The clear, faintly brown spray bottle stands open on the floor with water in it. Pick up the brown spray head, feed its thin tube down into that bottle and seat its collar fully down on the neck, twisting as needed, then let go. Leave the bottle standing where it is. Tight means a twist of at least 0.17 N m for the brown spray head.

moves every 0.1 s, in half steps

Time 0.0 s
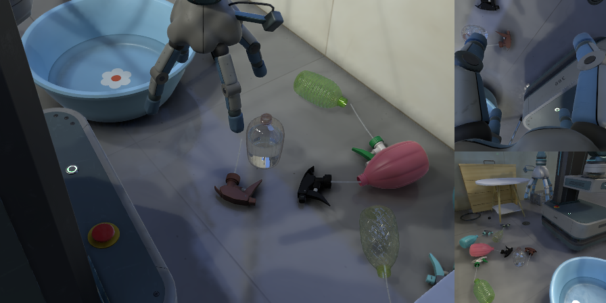C546 R493647422500600500412500453160t500407658i593500658m500593658r407500658e449524424

hold
R500504500
R500514500e500516500
R500530500e498530501
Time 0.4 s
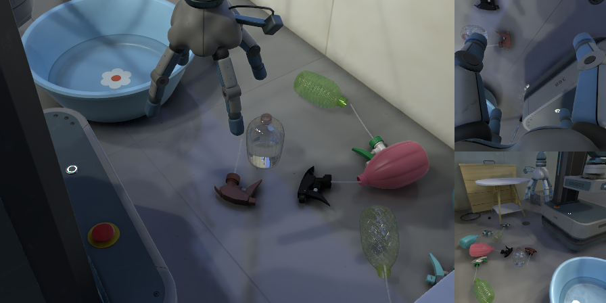C546 R493649422500600500412500453160t500407658i593500658m500593658r407500658e450525424

R500542500e502540499
R500552500e508546498
R500552500e504548500
R500546500e500546500
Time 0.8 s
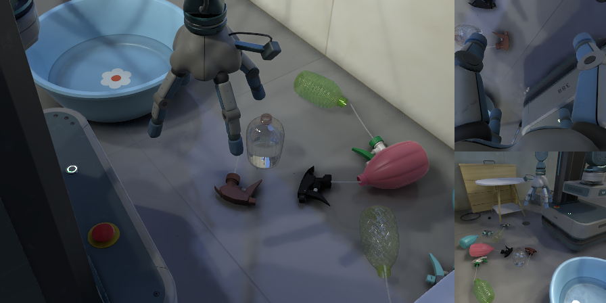C546 R493660422500600500412500453160t500407658i593500658m500593658r407500658e451535424

R500544500e500544500
R500542500e498542501
R500540500e498540501
R500538500e500540500
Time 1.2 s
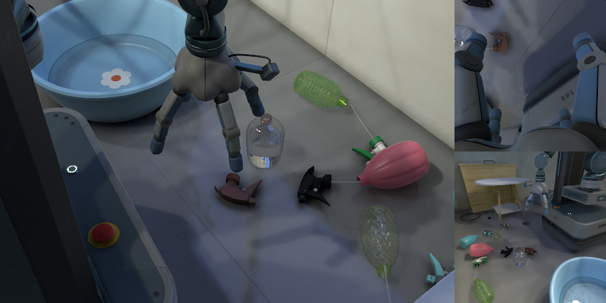C546 R493669422500600500412500453160t500407658i593500658m500593658r407500658e451544424

R500538500e500540500
R500538500e497538499
R500532500e491538500
R500518500e489526501
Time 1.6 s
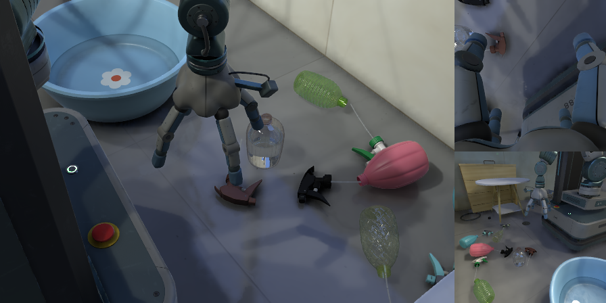C546 R493676422500600500412500453160t500407658i593500658m500593658r407500658e450553424

hold
hold
hold
hold
hold
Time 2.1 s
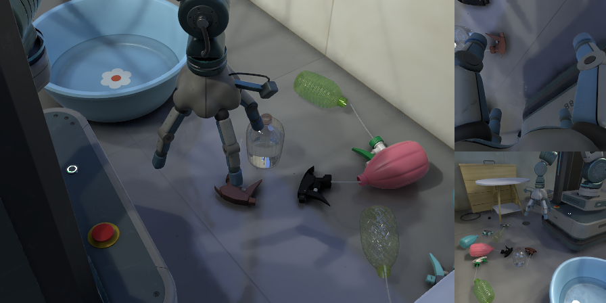C546 R493677422500600500412500453160t500407658i593500658m500593658r407500658e449554425

R503506510500480500500t500512500i488500500m500488500r512500500
R507512523500456500500
R509518531500434500500t500511500i489500500m500489500r511500500
R509520531502418499500t500510499i490500499m500490499r510500499
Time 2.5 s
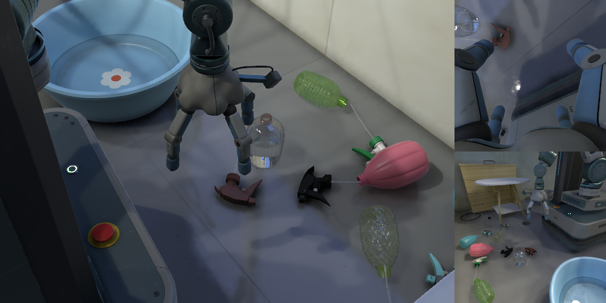C546 R494679426500600500429500429144t500419658i582500658m500582658r418500658e452555426

R508520530502408499500t500511500i490500500m500490500r510500500
R510522529502404499500t500511500i489500500m500489500r511500500
R509522527502400499500t500511500i489500500m500489500r511500500
R505522524501398497500t500504500i490500500m500490500r510500500
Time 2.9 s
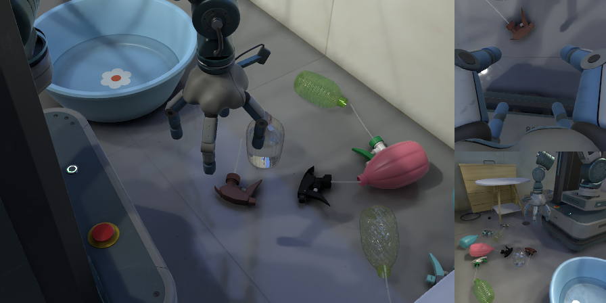C546 R496683432500600501483501401122t500430658i572500658m500572658r428500658e457558429

R506520521503400496500t500504500i496500500m500496500r504500500
R506520521502400499500t500501500i500500499m500500499r500500499
R505522520501398497500t500507500i493500500m500493500r507500500
R504522518501398497500t500501500i498500500m500498500r502500500
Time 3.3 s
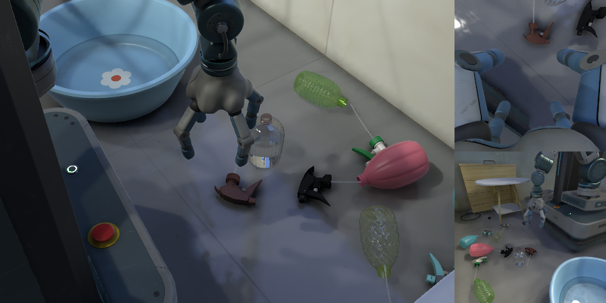C546 R497688437500600502564501423110t500436658i565500657m500565657r435500657e462560430

R506522517501400497500t500506500i490500500m500490500r510500500
R506524517501400497500t500498500i501500500m500501500r499500500
R505524515501400497500
R504524516501398497500
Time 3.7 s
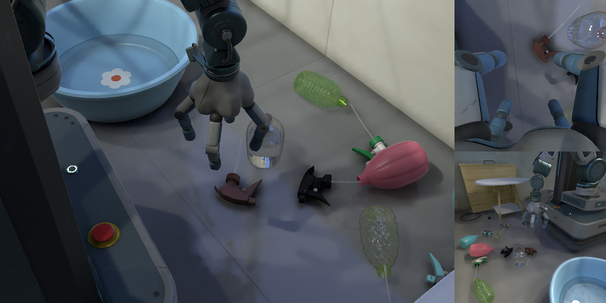C546 R499693441500600503599500488104t500438658i561500658m500561658r439500658e467563432

R504524513502398495500
R504526513502400495500
R504528513500400496500
R503530514500400496500
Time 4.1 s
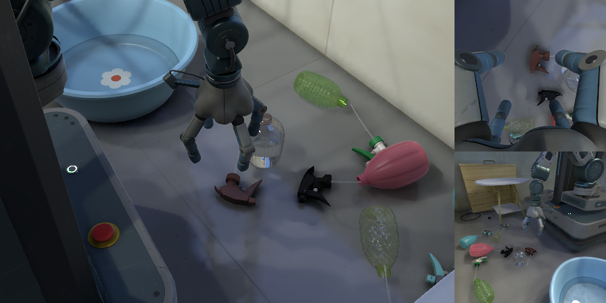C546 R500699444501600504580497560107t500437658i563500658m500563658r437500658e473567434

R502532513500400496500
R504534512500400496500
R504538512500398496500
R504542512500400496500
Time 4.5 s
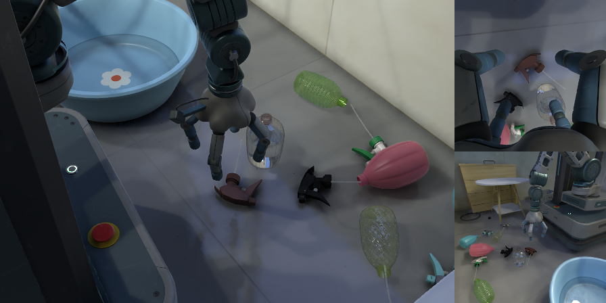C546 R500707447501600505517495598107t500437658i563500658m500563658r437500658e479573436

R504546512502406495500
R503550510502414495500
R502554508500430496500
R501556506500450496500
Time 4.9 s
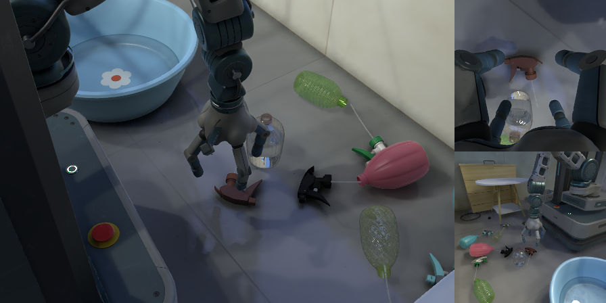C546 R501718449501600506455495589107t500437658i563500658m500563658r437500658e486582439

R502552504501472497500
R501542502501488497500
R500524500
R500508500
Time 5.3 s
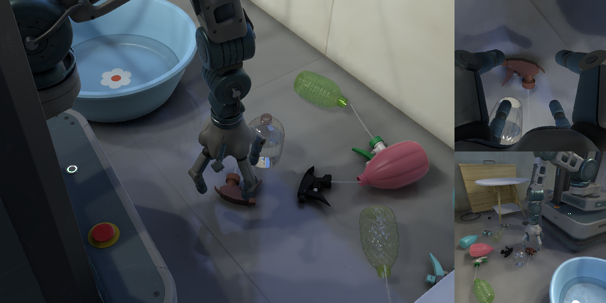C546 R501727449502600506443496582107t500437658i563500658m500563658r437500658e490590440

hold
hold
R500516500t500511500i488500500m500488500r512500500
R503534501
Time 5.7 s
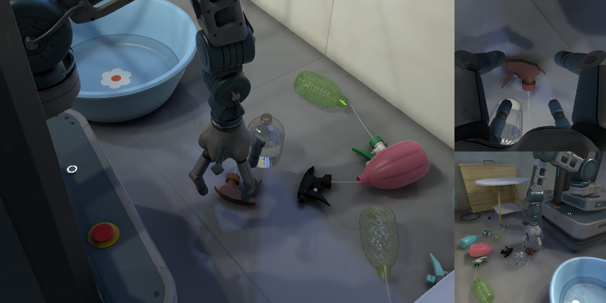C546 R501729449502600506444496582097t500442658i558500658m500558658r442500658e490592440

R504544500t500511500i489500500m500489500r511500500
R504546498t500503499i496500499m500496499r504500499
R502540499t500513497i481500496m500481496r519500496
R500530500t500504499i494500499m500494499r506500499
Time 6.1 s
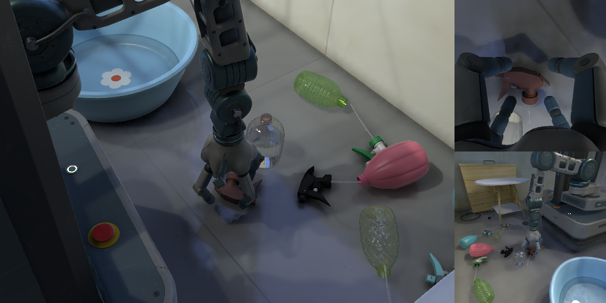C546 R502738449502600506444496582071t500454656i544500656m500544656r456500656e493601441

R500516500t500515497i478500495m500478495r522500495
R499508498t500498502i505500502m500505502r495500502
hold
R500502500r488500503
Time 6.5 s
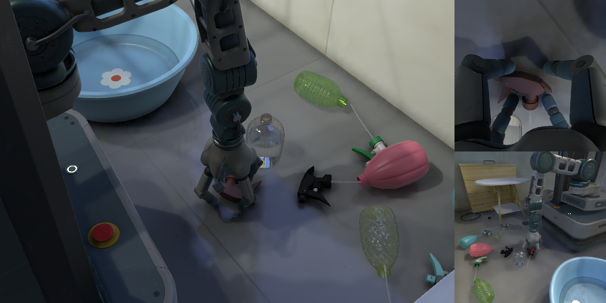C546 R502740449502600506444496582067t500456657i541500657m500541657r458500657e493603441

Rr494500501
Rr498500500
hold
Rt500502500i498500500m500498500r502500500
Rt500506500i495500500m500495500r505500500
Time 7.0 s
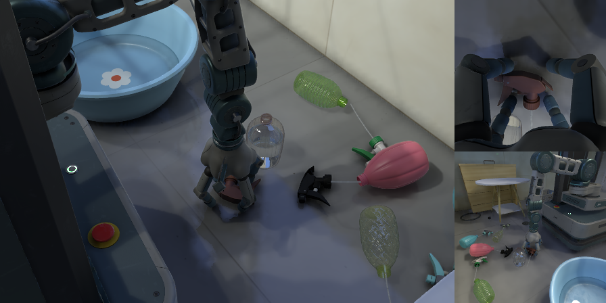C546 R502740449502600506444496583073t500454658i546500658m500546658r453500658e493603441

Ri495500500m500495500r505500500
Rt500506500i494500500m500494500r505500500
Rt500506500i494500500m500494500r505500500
Rt500506500i494500500m500494500r505500500
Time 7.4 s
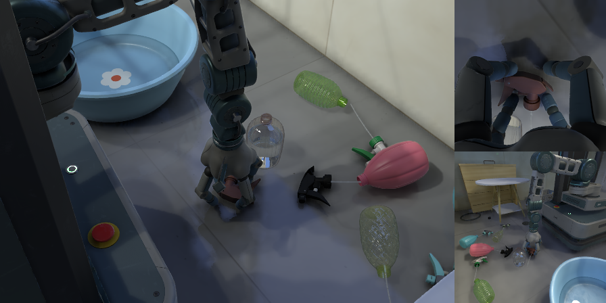C546 R502740449502600506444496583061t500460658i541500658m500541658r458500658e493603441

Rt500501500i494500500m500494500r505500500
Ri494500500m500494500r506500500
Ri495500500m500495500r501500500
Ri495500500m500495500
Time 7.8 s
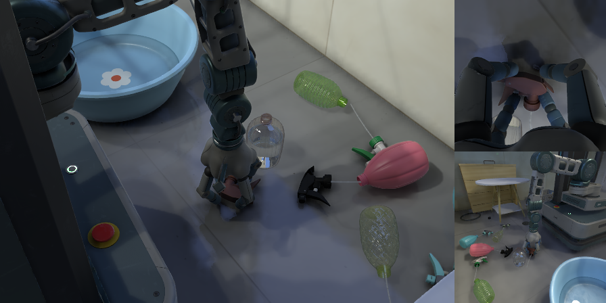C546 R502740449502600506444496583052t500462658i533500658m500533658r462500658e493603441

Ri495500500m500499500
Ri495500500
Ri495500499
Ri495500500
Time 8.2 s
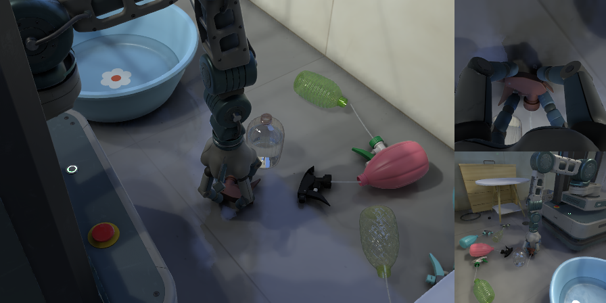C546 R502740449502600506444496583052t500462658i527500658m500533658r461500658e493603441

Ri495500500
Ri496500500
Rt500506499i495500498m500492498r508500498
Rt500513495i484500491m500481492r520500493
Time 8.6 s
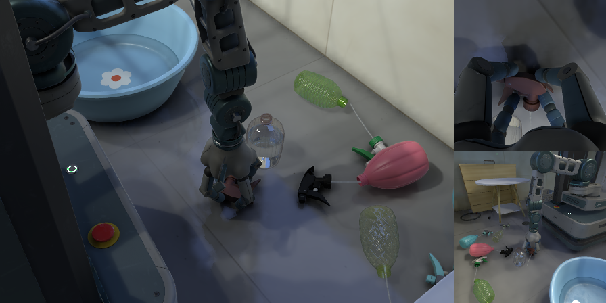C546 R502740449502600506444496583051t500462658i524500658m500532658r461500658e493603441

Rt500520492i474500485m500471486r530500487
R500498500t500520491i472500483m500469484r532500485
Rt500518493i473500485
R500494500r532500486
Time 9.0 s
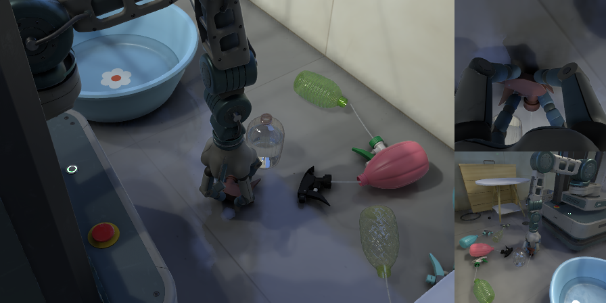C546 R502740449502600506444496583045t500467656i522500656m500530657r463500657e493603441

R500490500
R500478500
R500464500
R500454500499500503500
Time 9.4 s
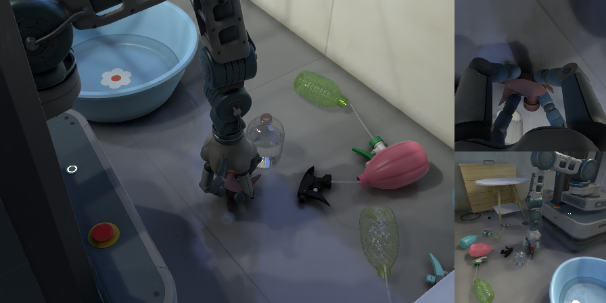C546 R502735449502600506444496583045t500467656i522500656m500530657r463500657e492598441

R500450500
R500462500500500500500
R498482501
hold
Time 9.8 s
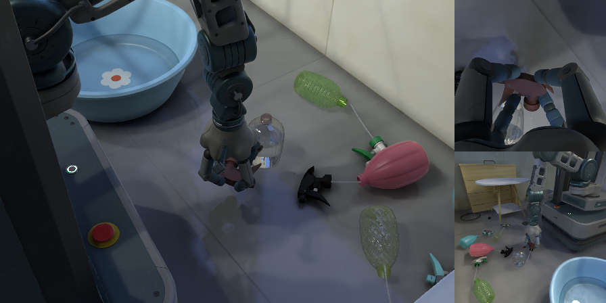C546 R502727449501600506444496583045t500467656i522500656m500530657r463500657e490591440

hold
R500496500i474501486r532501486
R500474500i474501486m500469484r532501486
R500448500i474501486r532501486
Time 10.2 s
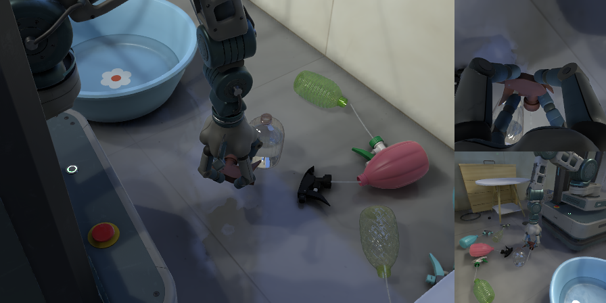C546 R502724449501600506444496583045t500467656i522500656m500530657r463500657e489589440

R500422500500504500500t500516494i474501485r532501485
R498406501501510502500i474502485r532502485
R494408501501528502500i474502486r532502486
R493422504503548501500i474502486r532502486
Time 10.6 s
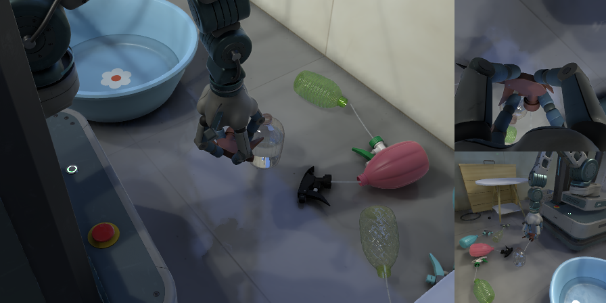C546 R501707449502600506452495588045t500466656i522500656m500530657r463500657e481573436

R497448508508568498500i474502486r532502486
R503472514513582496500i474502485r532502485
R511492521519586493500i474502485r532502485
R521502528524584490500i474502485r532502485
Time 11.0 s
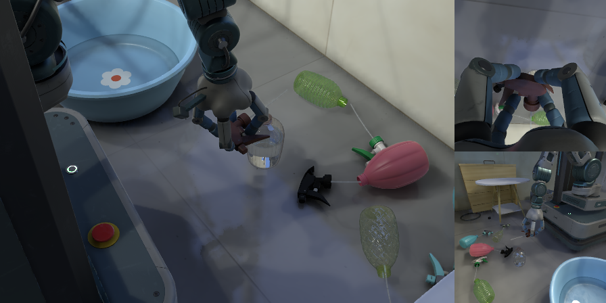C546 R502699453511599513506487599045t500466656i522500656m500530657r463500657e474567435

R524506530530582489500i474502485r532502485
R530504532535578489500i474502485r532502485
R531500536540572491500i475502485r532502485
R533496535545570491500i475502485r532503485e518520496
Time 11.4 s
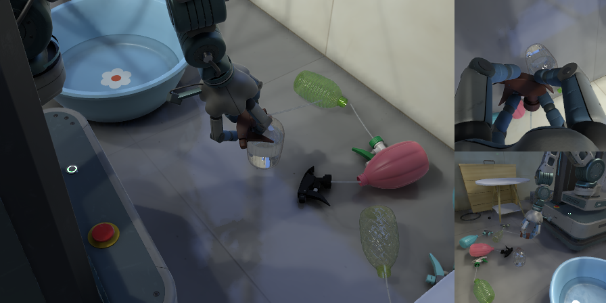C546 R510700461531591527561459567045t500466656i522500656m500530657r463500657e474570436

R533490535547566492500i475503486r532503485
R533486535550562493500i475503486m500469483r532503485
R531480531554560496500i475503486r532503485
R529474530556556496500i475503486r532503485
